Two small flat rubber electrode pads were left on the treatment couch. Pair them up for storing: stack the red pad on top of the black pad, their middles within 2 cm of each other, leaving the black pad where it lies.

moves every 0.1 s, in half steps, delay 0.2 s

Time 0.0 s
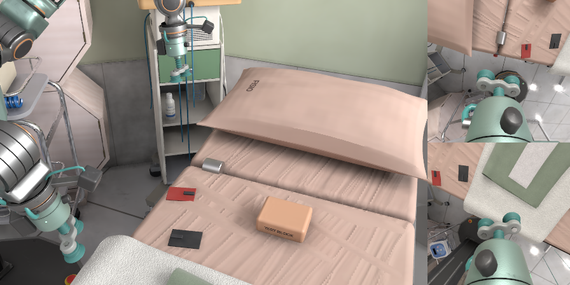C533 R451623363525595516526509404040e368533358 L484616496510599489457494410040e432540553

hold
L496504494501506498500
L492512483499514497500
L485522471500522496500
L479532460501528494500
L476536452500532491500
L474538451499534493500
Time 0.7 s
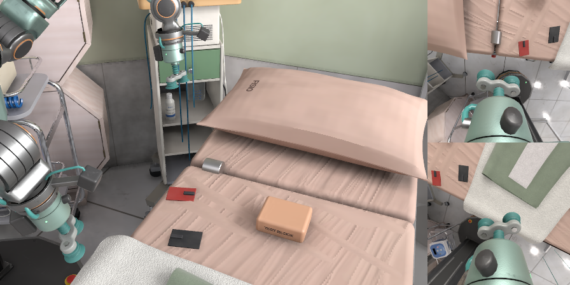C533 R451623363525595516526509404040e369533358 L481620490511599488443496418040e433541551

L476540452499534493500
L477542454500532491500
L479544455501532492500
L480544456501534492500
L482546457500534491500
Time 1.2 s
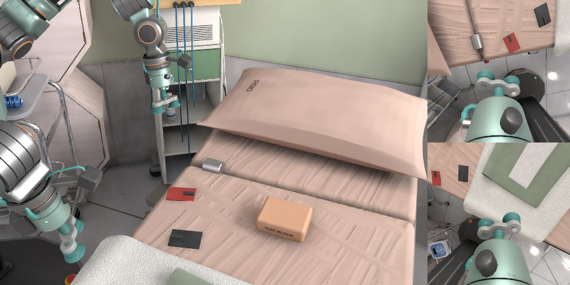C533 R451623363525595516526509404040e369533358 L474631477514598484421502439040e438543544

L483548459500532491500
L484550462500532489500
L488552464500532489500
L491556467502534490500
L495560472502532490500
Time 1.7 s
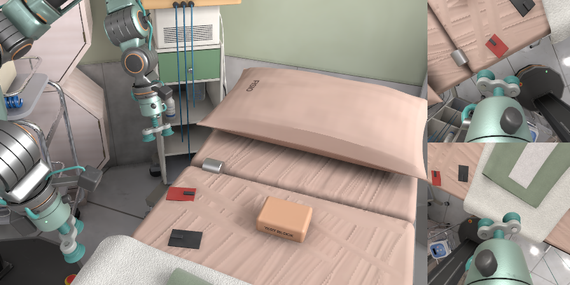C533 R451623363525595516526509404040e369533358 L470645466517596480406510466040e445547533

L498554479502528490500
L501540487501524492500
L501524494500516496500
L501510498499506497500
hold
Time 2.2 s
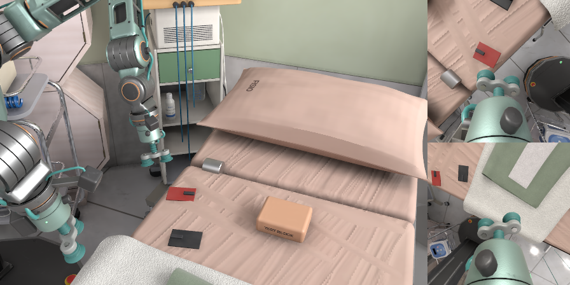C533 R451623363525595516526509404040e369533358 L469657461519596478402517489040e449552526

hold
L501500498
L504508491501500507500
L509520484504502515500
L516532479507502519500
L517540477509502524500
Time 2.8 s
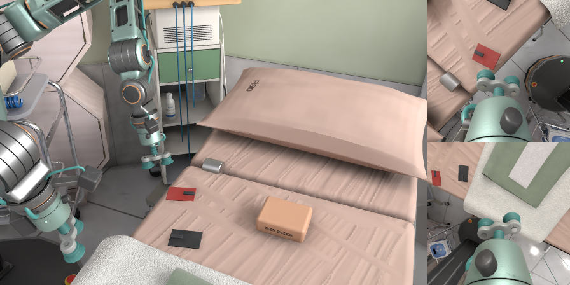C533 R451623363525595516526509404040e369533358 L470659460516596478401514490040e451555524

L514546480510502526500
L508546486508502526500
L505542494506502520500
L503534497506500516460
L500526500
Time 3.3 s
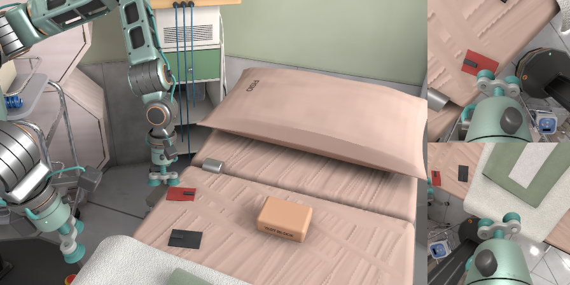C533 R451623363525595516526509404040e369533358 L474670455494599486401493493040e455565512

L500520500501500503500
L500512500
hold
hold
hold
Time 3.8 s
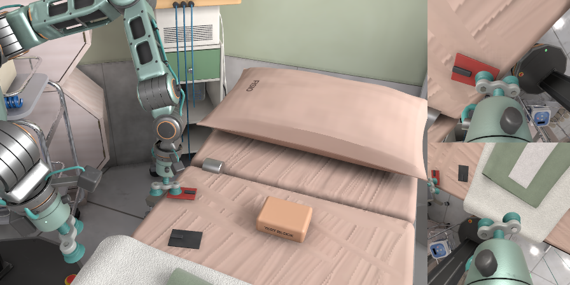C533 R451623363525595516526509404040e369533358 L474675455489599489401488492000e456569510

L500482496
L502464486
L504452467502502510500
L507448446506504516500
L512456431508504517500
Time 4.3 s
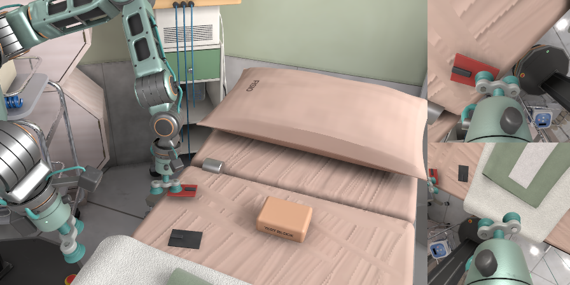C533 R451623363525595516526509404040e369533358 L474671453491599489401491492000e455565507

L514470421506504516500
L513486418506502516500
L514496416505502513500
L513512418505504513500
L512522424505504513500
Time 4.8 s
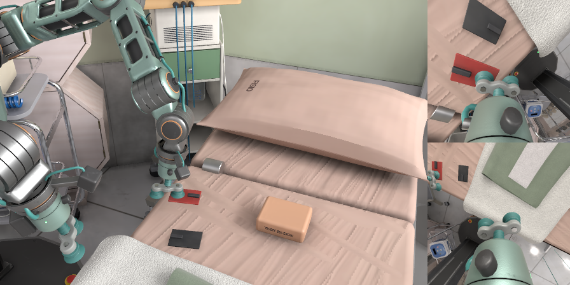C533 R451623363525595516526509404040e369533358 L478662433482598496402482494000e450568484

L508528444505502513500
L504530467
L502520486500500509500
hold
hold
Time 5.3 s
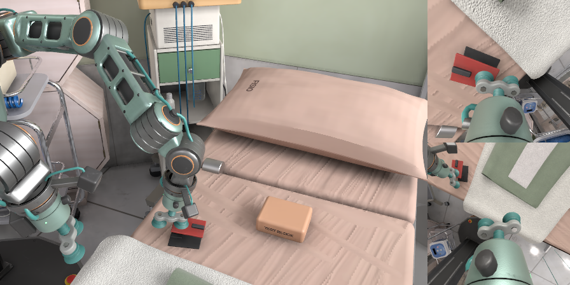C533 R451623363525595516526509404040e369533358 L481667418477597501403477495000e444580467

L497500501499500508500
hold
hold
hold
L498500504500500509500
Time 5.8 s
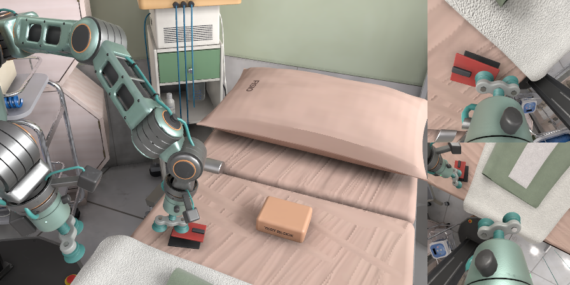C533 R451623363525595516526509404040e369533358 L481668417476597501403476495000e444582466

L497502503
L495506502
L493508501
L493508501
L493508501
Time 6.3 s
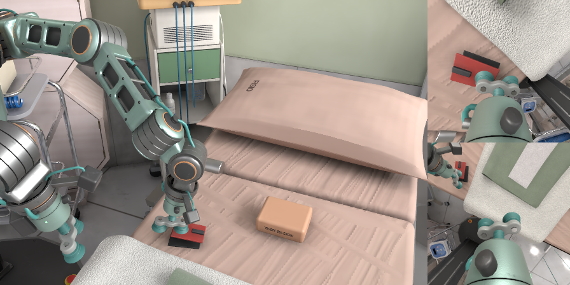C533 R451623363525595516526509404040e369533358 L480669417475597501403475495000e444583466

L495508502
L495508502
L497510501
L497510501
L497510501
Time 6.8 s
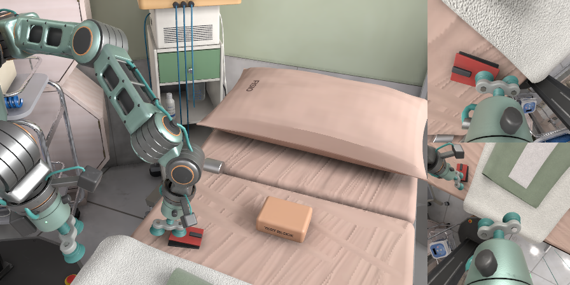C533 R451623363525595516526509404040e369533358 L479672417475597501403475495000e444584466

L500498500
L499498502
L499500502
hold
hold
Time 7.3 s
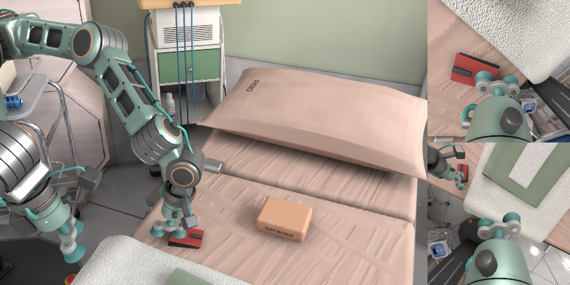C533 R451623363525595516526509404040e369533358 L479672417475597501403475495000e444584466

hold
L497500501500500500530
hold
hold
hold
hold
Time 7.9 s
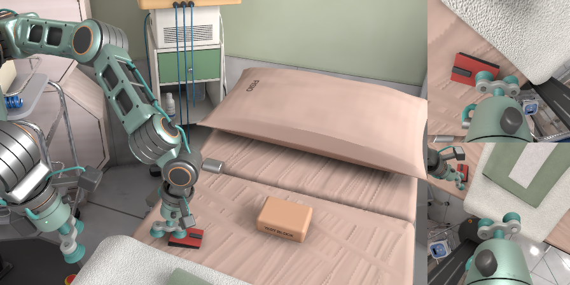C533 R451623363525595516526509404040e369533358 L479672417477597501403477495040e444583466

hold
hold
L499496502
L499490502498500499500
L499480502495498491500
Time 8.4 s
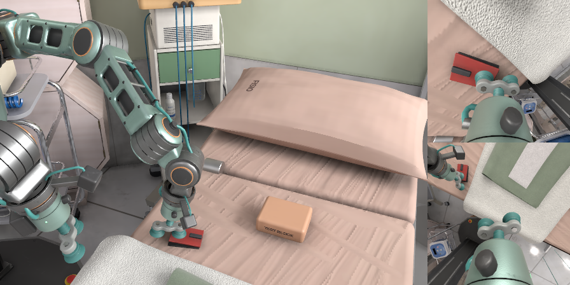C533 R451623363525595516526509404040e369533358 L479672417475597501403475495040e444584466

L499472502490498484500
L498462504486498478500
L496456505482498472500
L492454507481498469500
L490454508481498469500
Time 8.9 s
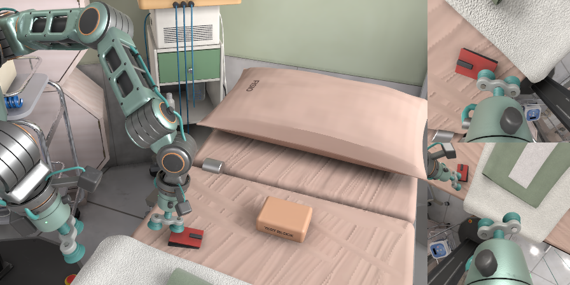C533 R451623363525595516526509404040e369533358 L479667418485599494401485496040e447575474

L487456509481498469500
L485458513478498470500
L484460517478498470500
L483462519481496469500
L481464518481496469500
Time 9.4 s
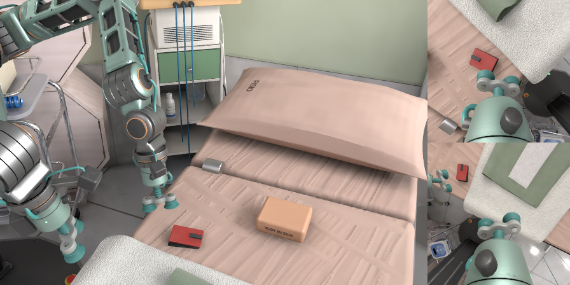C533 R451623363525595516526509404040e369533358 L476655421514596476401513494040e450560492

L478464519480498471500
L477466521480498471500
L477468521481498469500
L481476518484498473500
L486484511487498481500
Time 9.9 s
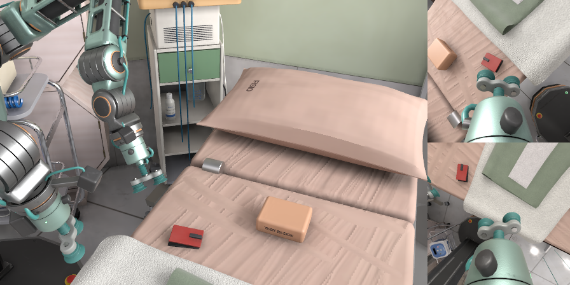C533 R451623363525595516526509404040e369533358 L470644426542580458410540486040e447550505

L493492506493498490500
L497498501497500497500
L500500500
hold
hold
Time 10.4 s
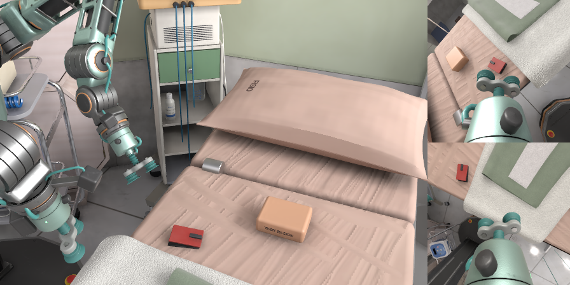C533 R451623363525595516526509404040e369533358 L467641428552571452415549481040e447549507

hold
hold
hold
hold
hold
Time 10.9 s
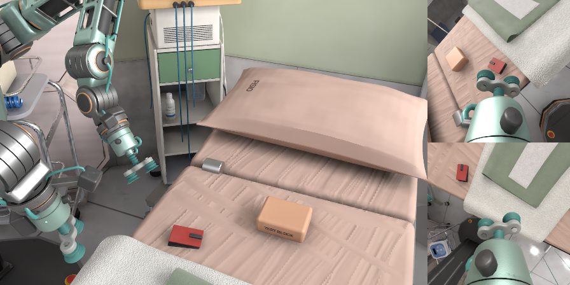C533 R451623363525595516526509404040e369533358 L467641429552571452415549481040e447549507

hold
hold
hold
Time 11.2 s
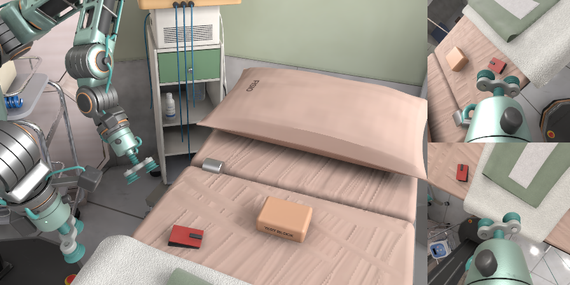C533 R451623363525595516526509404040e369533358 L467641429552571452415549481040e447549507

hold
hold
hold
hold
hold
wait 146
done
